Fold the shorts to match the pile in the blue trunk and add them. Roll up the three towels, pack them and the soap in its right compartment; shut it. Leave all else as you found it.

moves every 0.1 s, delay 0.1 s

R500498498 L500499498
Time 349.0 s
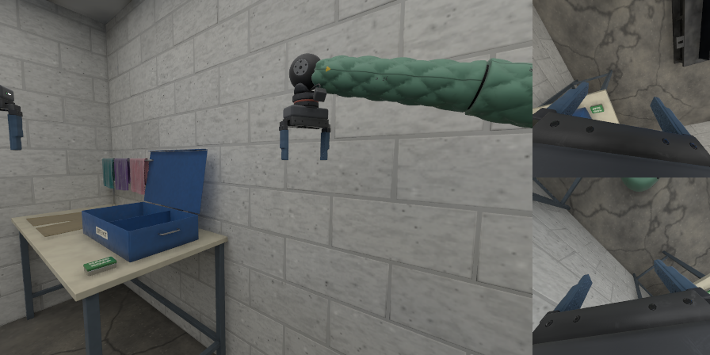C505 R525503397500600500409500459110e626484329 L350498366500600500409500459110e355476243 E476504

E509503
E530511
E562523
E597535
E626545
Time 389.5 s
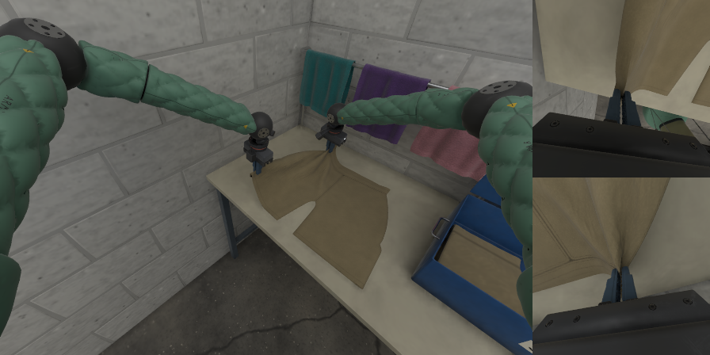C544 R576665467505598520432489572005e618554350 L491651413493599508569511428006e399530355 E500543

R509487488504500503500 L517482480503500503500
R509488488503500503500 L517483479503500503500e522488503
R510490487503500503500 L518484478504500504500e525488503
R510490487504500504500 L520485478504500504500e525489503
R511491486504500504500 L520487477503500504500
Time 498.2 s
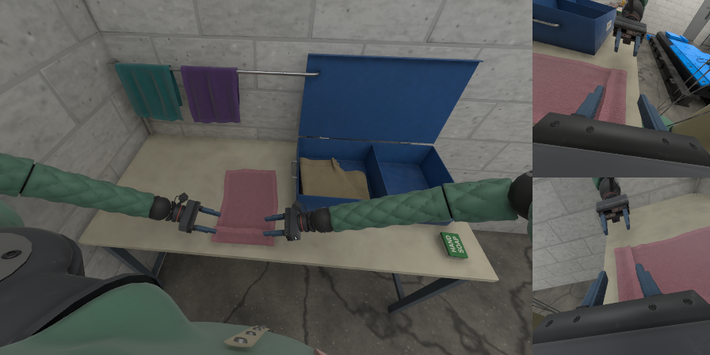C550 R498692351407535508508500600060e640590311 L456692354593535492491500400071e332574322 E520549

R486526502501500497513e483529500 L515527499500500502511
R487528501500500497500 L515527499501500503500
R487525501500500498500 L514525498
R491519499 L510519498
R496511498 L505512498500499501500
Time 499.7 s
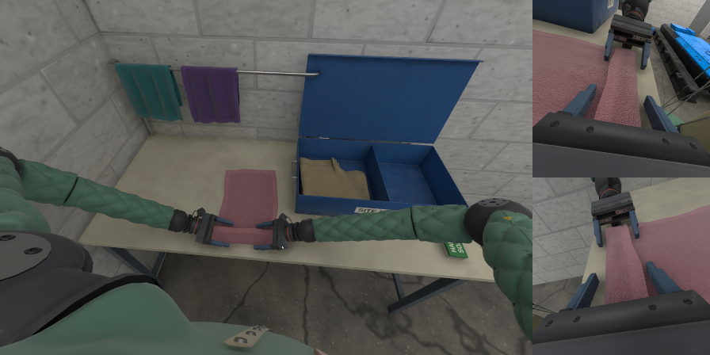C550 R489713352408539508508499600084e630613308 L464713354592538493492501400084e342591331 E520549

R502498499 L499498499
R504496499 L497496499
R507497498 L493497499
R509498497 L492498499
R507500497 L494500498
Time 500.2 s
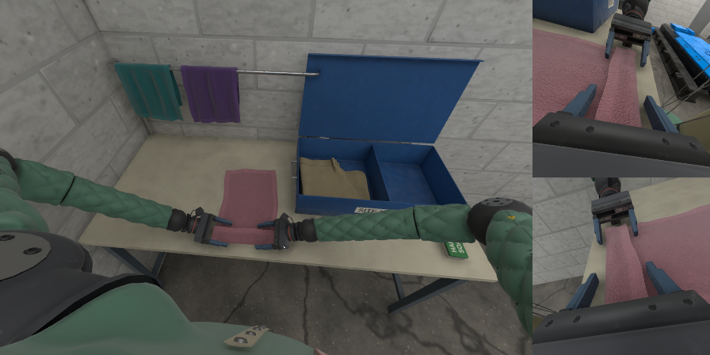C550 R491713352408539507508500600084e631612307 L462713354592539493492500400084e341590330 E520549

R503502498 L498502498
R501502499
hold
hold
R501500499499501499490 L500501499499500501490
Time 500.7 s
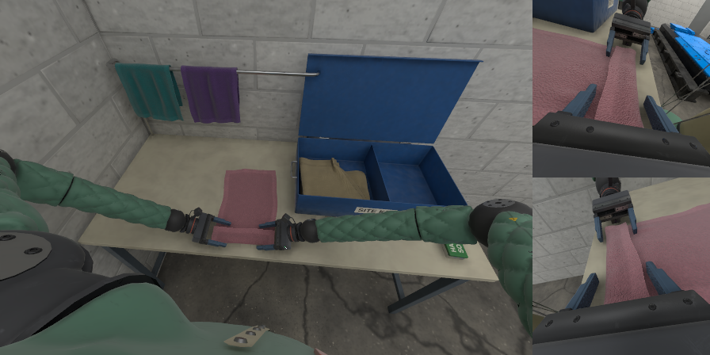C550 R492713352408539507508499600084e632612307 L461713354592538493492501400084e341590330 E520549

hold
hold
hold
hold
hold
R501501499500500500490 L500501498499500501490
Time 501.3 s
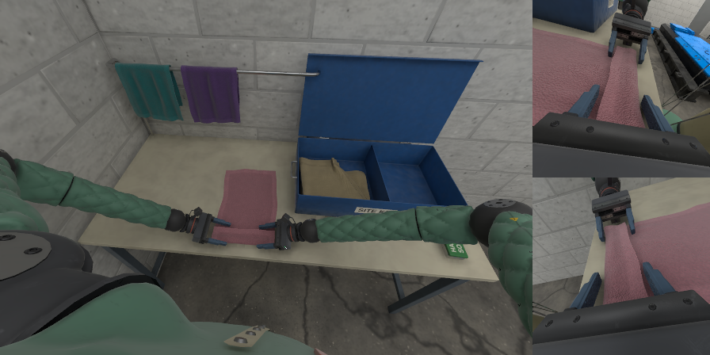C550 R492713352408539508508499600074e632612307 L461713354592538493492501400074e341590330 E520549

hold
hold
R500500498499500499500
R500500498499500499490 L500501498499500501490
hold
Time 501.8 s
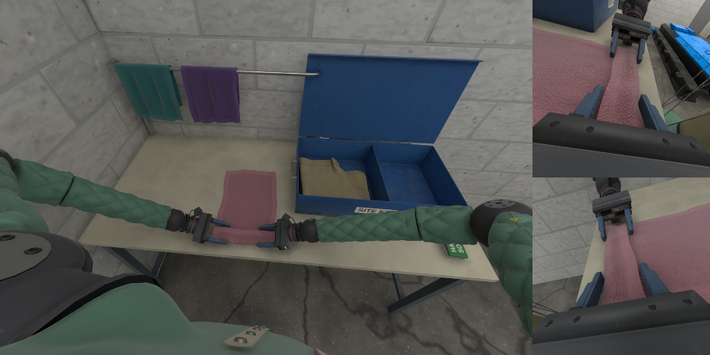C550 R492713352408539508508499600055e632612307 L461713355592538493492501400056e341590330 E520549

hold
hold
R501501498499500500490 L500501497499500501490
hold
hold
L500501498
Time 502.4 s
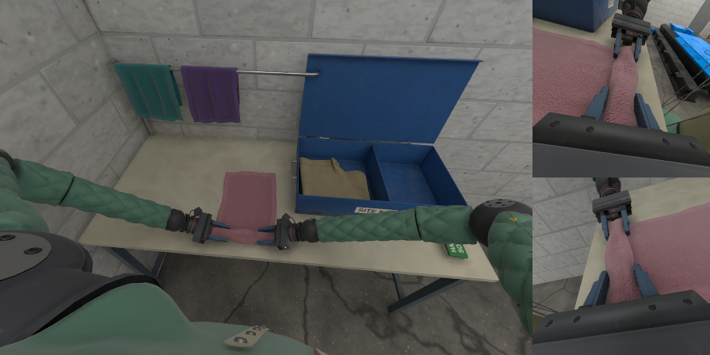C550 R492713352408539508508499600044e632612307 L461713354592538493492501400045e341590330 E520549

hold
hold
hold
hold
hold
hold
hold
hold
hold
hold
hold
hold
hold
hold
hold
hold
hold
hold
hold
hold
hold
hold
hold
hold
hold
hold
hold
hold
hold
hold
hold
hold
hold
hold
hold
hold
hold
hold
hold
hold
hold
hold
hold
hold
hold
hold
R501501498500500499490 L500501498500500501490
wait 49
R501501498499500499490 L500501497499500501490
hold
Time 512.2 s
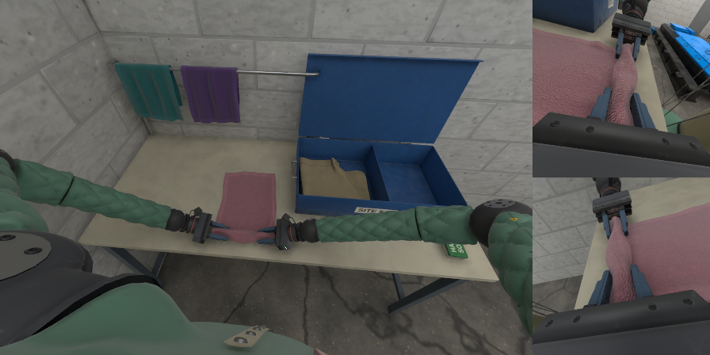C550 R492713352408539508508499600035e632612307 L461713354592539493492501400035e341590330 E520549

L500501498
L500501498499500501497
hold
hold
R501501498500500500490 L500501498500500501490
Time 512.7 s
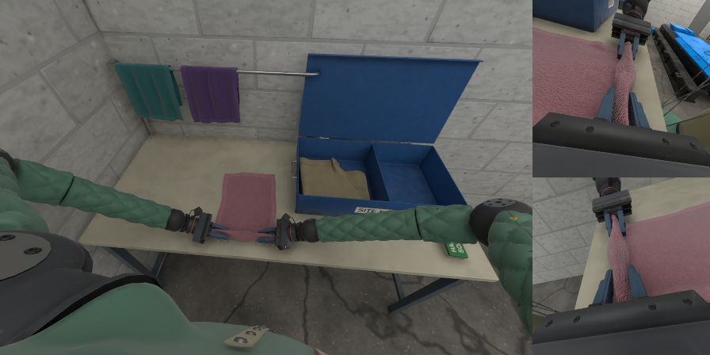C550 R492713352408539507508499600025e632612307 L461713354592538493492500400023e341590330 E520549

L500501498500500501490
L500501498500500501492
R501501499499500499492
hold
R501500498
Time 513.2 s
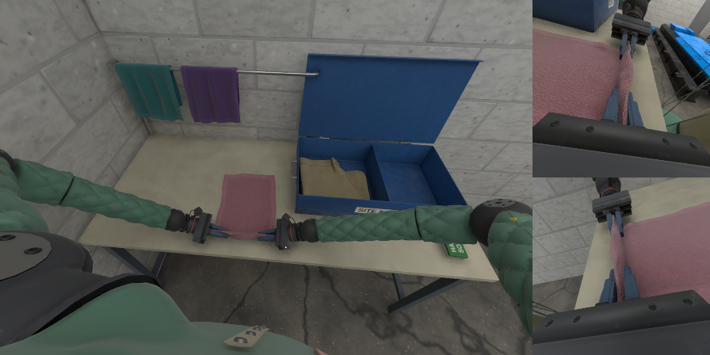C550 R492713352408539507508500600011e632612307 L461713354592539493492500400011e341590330 E520549

hold
hold
R501500499500500499490
L500500498
R501500498500500500500
L500500498500500500490
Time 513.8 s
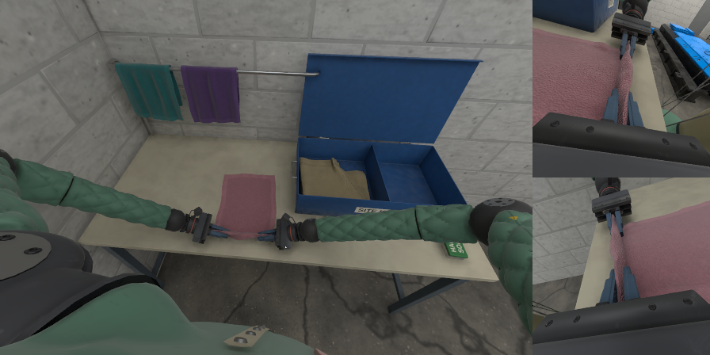C550 R492713352408539507508500600010e632611307 L461713354592539493492500400011e341590330 E520549

hold
R501500499
L500500499500500501500
hold
hold
hold
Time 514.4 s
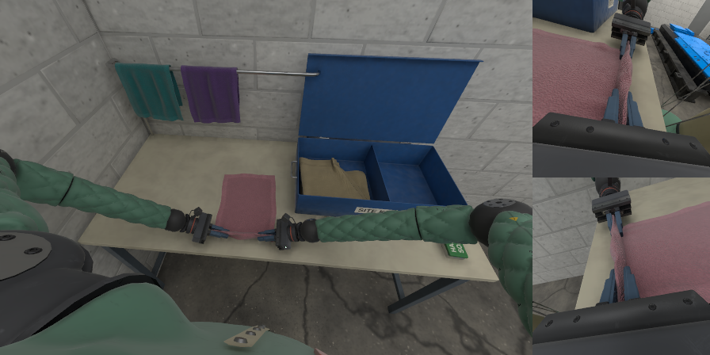C550 R492713352408539507508500600010e632612307 L461713354592538492492500400009e341590330 E520549

hold
R501492500498501503500 L500492500498499498500
R501484501496502506500 L500484501495498495500
R501480501494502508500 L500480502493498493500
R502481501493503509500e502501498 L500481501491497492500
R501482501491503510500 L500483501489497492500
R501484502489503510500 L499484502488497492500
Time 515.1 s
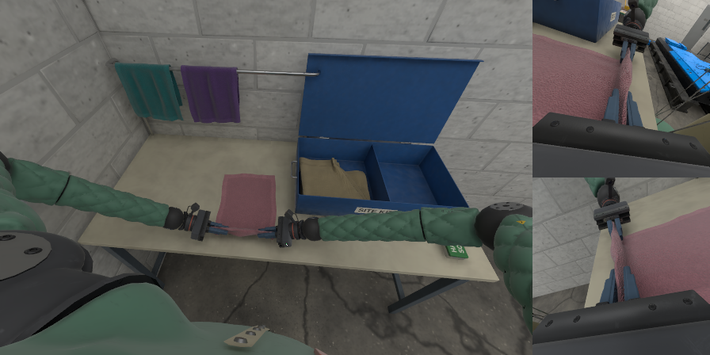C550 R492707353405530508511508599010e634612304 L461706355595530492495491401009e340589328 E520549

R502485502487503510500 L499485503486497493500e505499507
R503487501486503509500 L499487502485497494500
R503489501485503508500 L499488501484497495500
R503490500483503507500 L498490500483497496500
R502490500482503506500e495495507 L498491500482497497500
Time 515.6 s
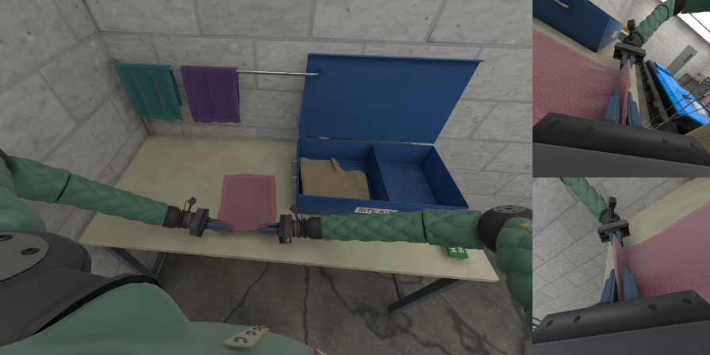C550 R492700354402517508513531594010e635613303 L462700356598516492497468405008e340588329 E520549

R502491500482503505500e494493509 L498491500482497497500
R502492500482503505500e494494509 L497492500481498498500
R502493500482502505500 L497492500482498498500
R502493500482502505500 L497493500482498498500
R501493500482502505500 L496493500481498498500
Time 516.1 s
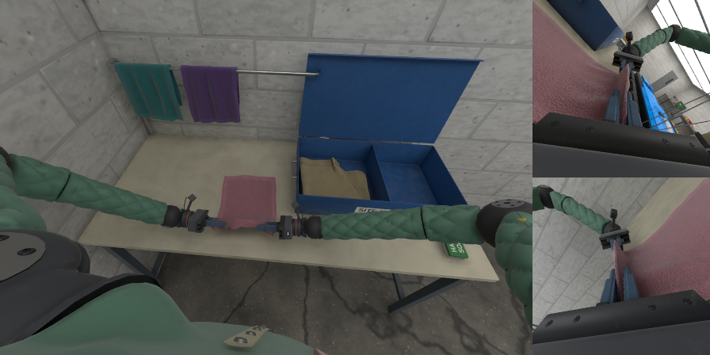C550 R492696354401510508512560579010e634610306 L461696357599509491499440420008e341587330 E520549

R501493499482502505500 L496494500481499499500
R502494499481501505500e491493510 L496493499481499499500e505499507
R502494499480501504500e490491511 L497494499481499499500e504498508
R501495500481501504500e491492511 L496494500481499499500e505499506
R501495500481501504500 L496495500480499500500e504500505
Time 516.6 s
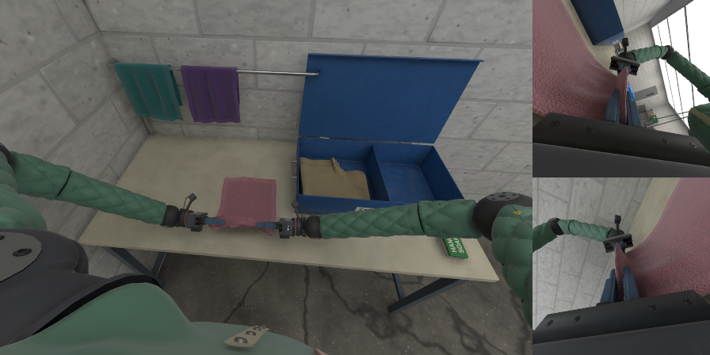C550 R491693355400504508508583556010e632608309 L460693357600504491498417444008e341586332 E520549

R501495500481501503500 L497495500481499500500e504500505
R502495499480501503500 L497495499481499500500e504500505
R502495499481500503500 L497495499481499500500e504500505
R502496500481500503500e495499504 L497495500481499501500
R502495500480500502500e498502500 L497495500480500501500
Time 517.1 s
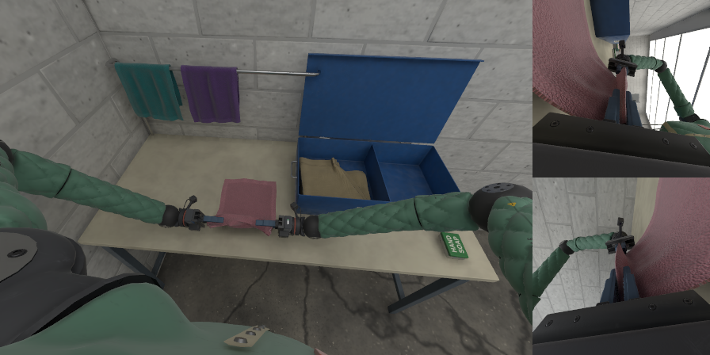C550 R490691355400501508503596526009e629604312 L459691357600500492498403474007e342585333 E520549

R503496499480501502500e498500501 L498495500480500501500
R504495500480501502500e496494506 L499494501480500502500
R503495501480500502500e496496505 L499495500481500502500
R503495501480500501500e498499502 L498496501481500502500e501501501
R503495501481500501500 L498495502481499502500e499502498
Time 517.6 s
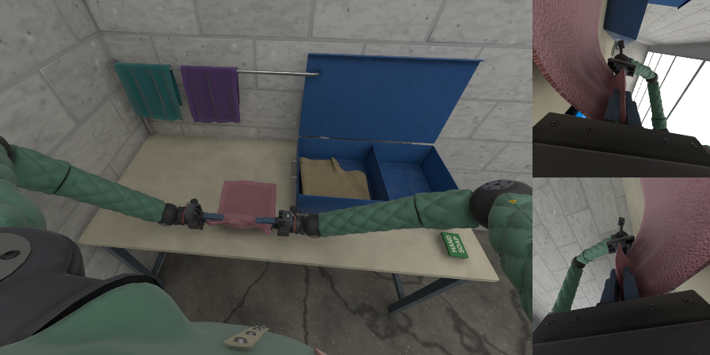C550 R490689356400500508499600493009e629603313 L459689358600500491500400508007e342582334 E520549

R503495501481501501500 L498495502481499502500
R503495502481501501500e496496505 L498495502481500502500
R503495503481500502500e497499502 L499495503481500502500
R504495503481500502500e496497504 L499495503481500502500
R503495503480500501500e494493507 L499495503481500502500e501501501
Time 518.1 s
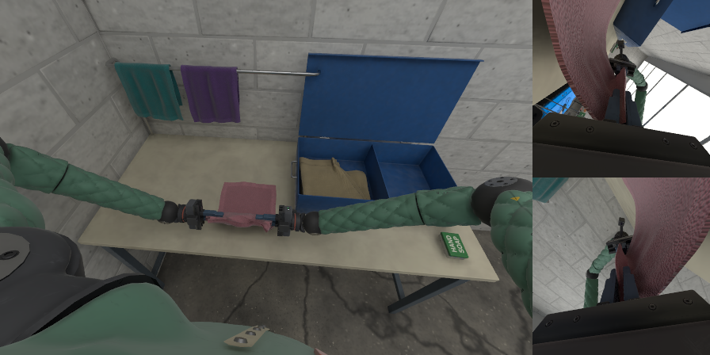C550 R490687357400500508497592461009e630601314 L459687360600499492503408540007e342581333 E520549

R503496503481500501500e495496505 L498496503481500502500e500503498
R503496503481500501500e496499503 L498496503481500502500
R503496502481500501500e496498504 L498496504481499502500
R503497503480500501500e496499503 L499496504481499502500
R503497503480500502500e496501502 L499497503481500502500
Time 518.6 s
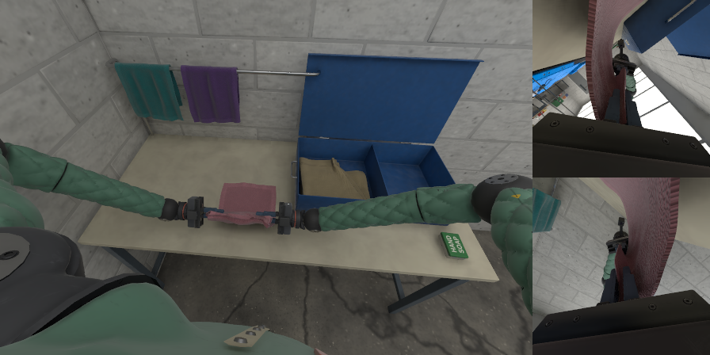C550 R490685359400500508495574433009e630599314 L460685362600499492505426568007e341581333 E520549

R504498503481500502500 L499498503481500502500
R503498503481500501500 L499498503480500502500e503503503
R503498503481500501500e494497505 L498499503480500503500
R502499502480501501500e497503501 L498500502481500503500e503503502
R503500501480501501500 L499499502481500502500
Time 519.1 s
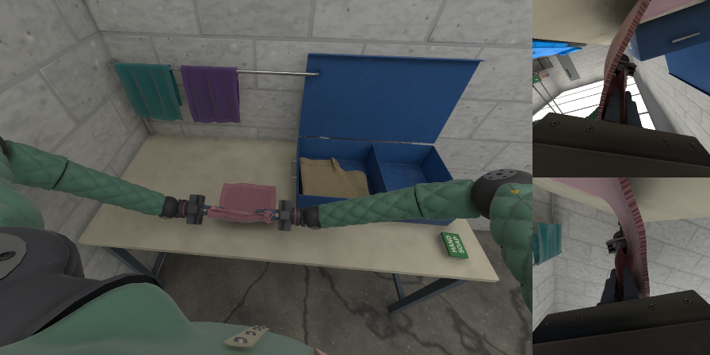C550 R490684361400500508493547412009e629598316 L459685363600499492507454588007e342580334 E520549

R503499501480500502500e495501503 L499499502480500502500
R503499502481500502500e496504501 L499498503481500502500
R504500503481500501500 L499499503481500502500e504503504
R503500502482500501500 L499499502482500502500e502506500
R502499501488500501500 L499500501488500502500
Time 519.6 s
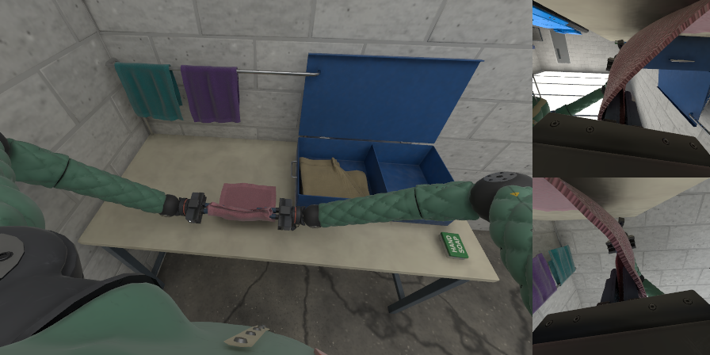C550 R490684363400500508492515402008e628598316 L460684366600499492508485599007e342580335 E520549

hold
R503499499 L499499499
hold
hold
hold
hold
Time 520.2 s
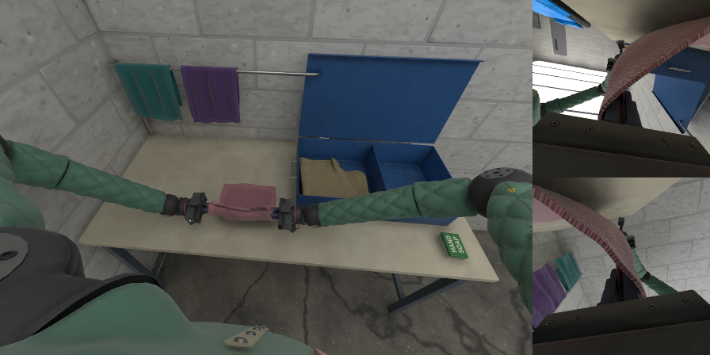C550 R491685363400500508492505400008e627597317 L460685366600500492508495600007e342581334 E520549

R502499499498500500500e497503501 L499499499498500500500
R501499501492500500500e497505500 L500499500492500501500
R499499502485500501500e496506500 L502499502485500502500
R500499503481500501500 L502499503482500502500
R501500502481500501500 L502499502481500502500
R501499502481500501500e492500505 L501499502481500502500
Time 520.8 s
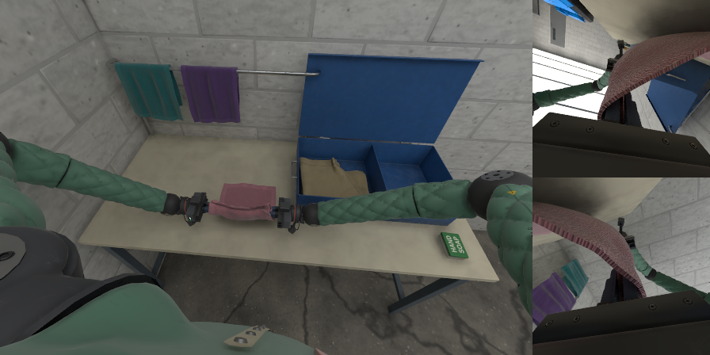C550 R490685365400500508492488401008e627598316 L460685367600500492508512599007e343580335 E520549

R500499501481500502500e495505501 L501499502481500502500e506504506
R501499501481501502500 L501499502481500501500e504506503
R501498501481501502500e495502502 L501499501480500502500
R500498501481500501500e495504501 L501498501481500502500
R501499501481500501500 L501499500481500502500
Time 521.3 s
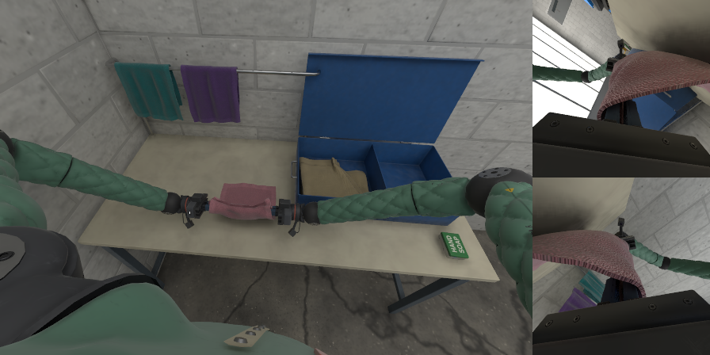C550 R490685366400500508492456411008e627598317 L461685368600500492507545589007e343581336 E520549

R501500501481500502500 L501499500481500501500
R501499501481500502500e492501505 L500499501480500501500e504506503
R500499500480500502500e495504501 L500499500480500502500
R501499499480501501500 L500499499480500502500e502504501
R501499498481501501500 L501498499481500502500
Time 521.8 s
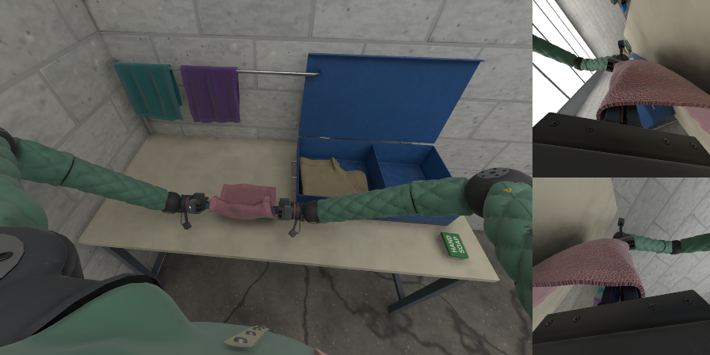C550 R490685367400500508494428431007e626598317 L460685369600500492506572569006e344581336 E520549

R501500498481500501500e493501504 L500500498481500502500
R500501498481500502500e495506500 L500501497481500502500
R501502497481500501500 L500502497481500502500e506506505
R501503496482500501500e496505501 L500503496482500502500e503508501
R500504495482500500500e498508498 L500504494482500502500e503507501
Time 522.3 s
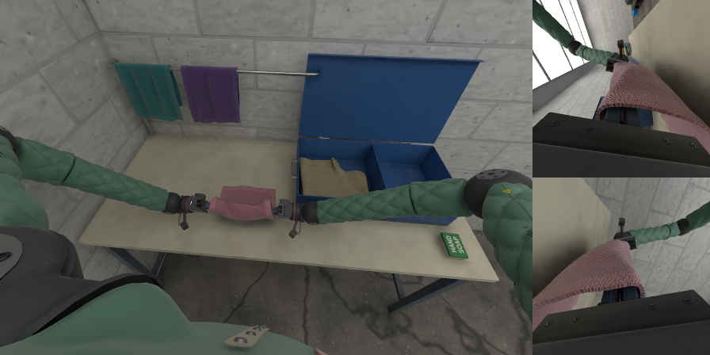C550 R490686367400501508496409459007e625598317 L461686369600500492503591541006e344581337 E520549

R500506493482501500500 L500505493482500503500
R501505493482501500500 L500505493482500503500
R501506493482501500500e493502503 L500506494483500503500e505506504
R500506493483500499500e496506500 L500507493483500503500e503508500
R500507492483500499500 L499507492483500504500
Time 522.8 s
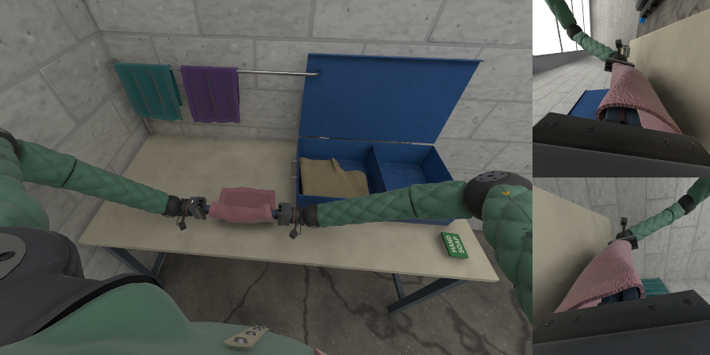C550 R490690364400503509496401490007e626600316 L460690367600502492498599511006e344582336 E520549

R500507493483501499500 L499507492483499504500
R500508492483501499500e493503503 L500507493483499504500
R500508492483501499500e496507499 L500508492483499504500
R501508492483501499500 L500507492483499504500e504505503
R501507492483502499500 L500507492483499504500e502507500
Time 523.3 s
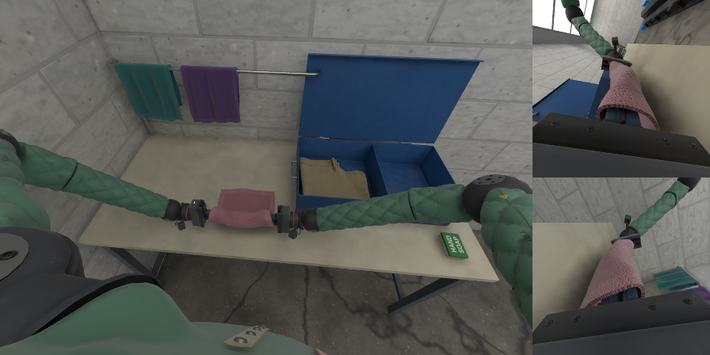C550 R490694361401507508494402520007e626602315 L460694363599507492492598481006e345583337 E520549

R500507493483502499500e494502503 L499507492484499504500e503507501
R500507493483502498500e496506500 L500506494484498504500
R500507493483502498500e495503502 L500507493483498505500
R501507493483502498500 L501507493483498505500
R500507493483502497500 L500507493484498506500
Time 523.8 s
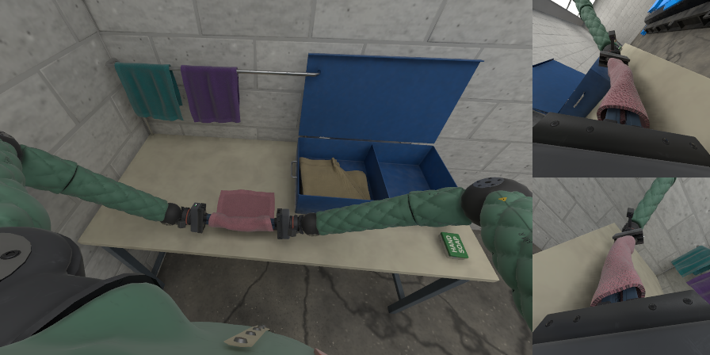C550 R490698358401512509493413549006e626603315 L460698360599512492486587453006e345584336 E520549

R500508493483502497500 L500508493484498506500
R500508493484502496500 L499508493484497506500
R501508493484503496500 L500508493484497507500
R500507493484503495500 L500507493485497508500
R500508492484504495500 L500508493485497508500
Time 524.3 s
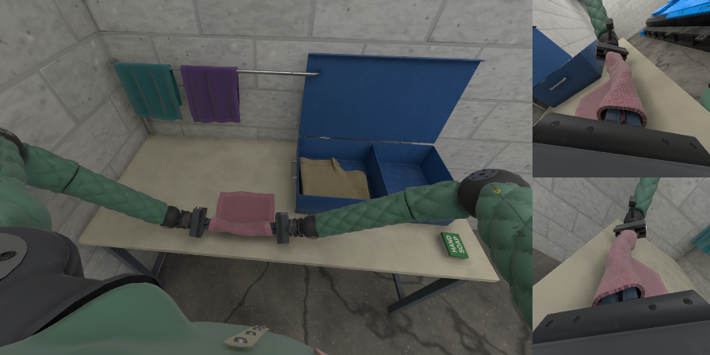C550 R489703355402520508492431572006e623599318 L460703357598519492481568430006e346583337 E520549

R500507493484504495500 L500508493485496507500
R501508493485504495500 L500507493486496507500
R501505496490503497500 L500504495491497505500
hold
hold
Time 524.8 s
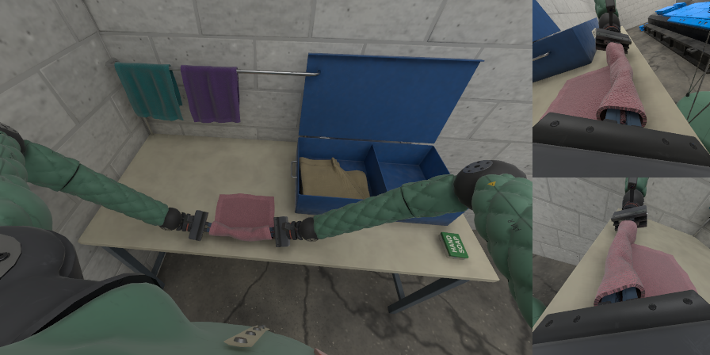C550 R489707353405530508492452587006e621596321 L460707355595529492479548415006e346582339 E520549

hold
R501498498500500500510 L500499499500500500510
R500498498500500500507 L500499499500500500507
hold
hold
hold
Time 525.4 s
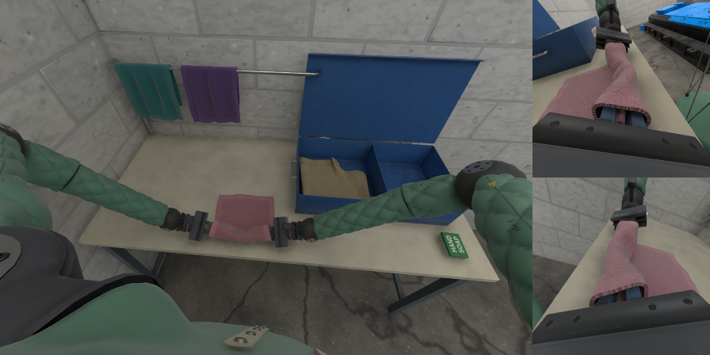C550 R489707352405530508493452588013e621596321 L459708355595529492479548415013e346582339 E520549

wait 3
R504498498 L497497499
R510496498 L492495499
R515494498 L487494500
R516493497 L485494500
R516494497 L485494501e499493501
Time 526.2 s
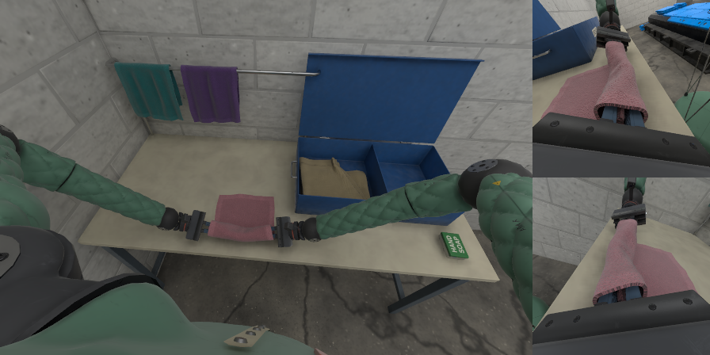C550 R492706352405530508493452588013e623594320 L456706355595529492479547415013e345580337 E520549

R516494498 L485494500
R516494498 L485494500
R516494497 L485494500
R516494497 L485493500
R516494497 L485494500e493500491
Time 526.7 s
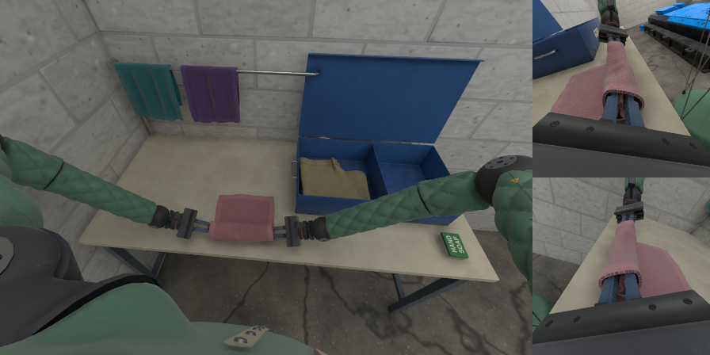C550 R500704351405530508493452588013e628590319 L448704356595529492479547415013e341576334 E520549

R515494498 L486494500e493500491
R516494498 L485494499e495501493
R512495498 L489494500
R506497498
L499498499
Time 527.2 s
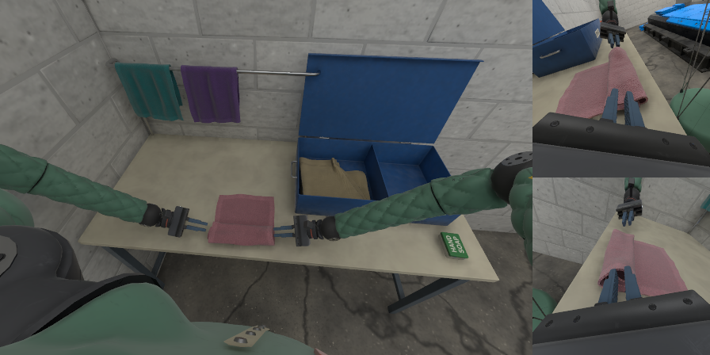C550 R508702351405530508493452588013e633586317 L441702356595529492479547415013e337574329 E520549

hold
hold
hold
R500498498 L500498498
R499498496 L499498496 B502500499
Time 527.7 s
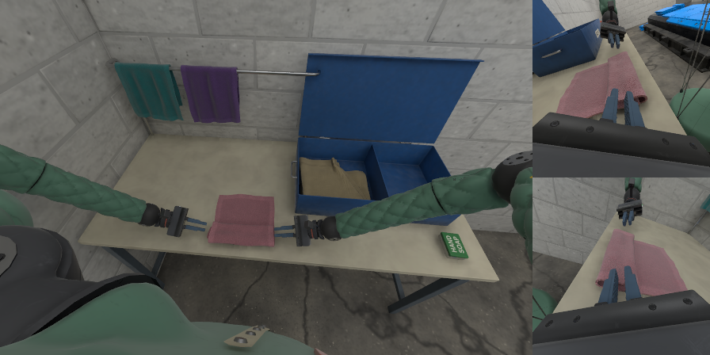C550 R508702351405530508493452588013e633586317 L440702356595529492479547415013e336574328 E520549

R498498495501499500500 L498498494 B504501497
R497499493 L497499492500499500500 B506502496
R496499492500499500500 L495499489 B507502495
R494499489 L494499486500499500500 B509503494
R493499488500498500500 L493498484500499500500 B511503493
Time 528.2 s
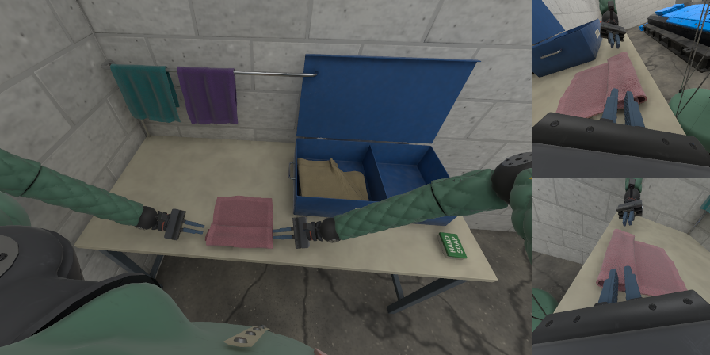C550 R506702348405530507491452587013e633586317 L438702353595529493479547414013e335574326 E520549

R492499486 L492498483500498500500 B513504492
R491498485500498501500 L491499481 B514504491
R491499484500498501500 L491499480500498500500 B515504490
R490499483500498500500e490502506 L490499479501498500500 B515504490
R490499482500498500500e490502506 L490498478501498500500 B516505490
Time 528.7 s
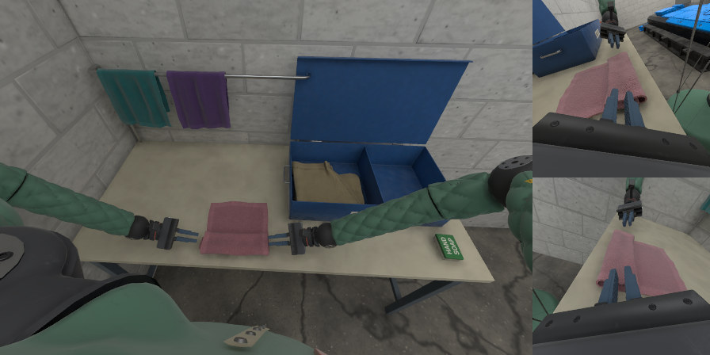C550 R502702341404529504489452587013e632588317 L434702344596529496482547414013e331573320 E520549

R490498482500498500500e492503504 L490498476500498500500 B516505489
R490499482500498500500e493505503 L490498477500498500500 B516504489
R491499483500498500500e494504503 L491499478500498500500 B516504490
R492499483500498500500 L492499478500498500500 B516504491
R492498484500498500500 L492498479 B515504490
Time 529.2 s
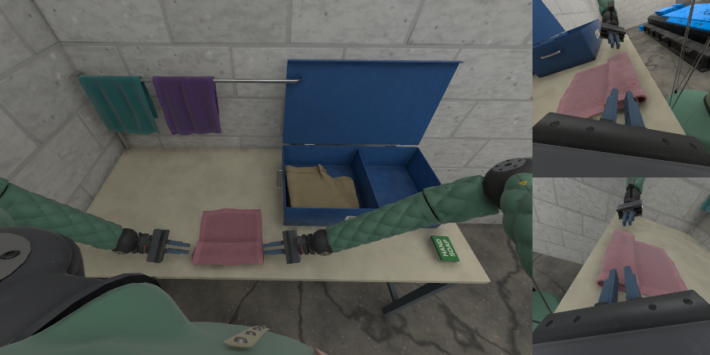C550 R497702333404530501486452587013e631590317 L429702333596529500486548413013e327571314 E520549

R493498486500498500500 L492499482500499500500 B513504491
R493498485500498500500 L493499482500499500500 B512504492
R494499487 L494498484500498500500 B511503493
R495499489501499500500 L496498486 B509503494
R497499491 L497498489 B508502495
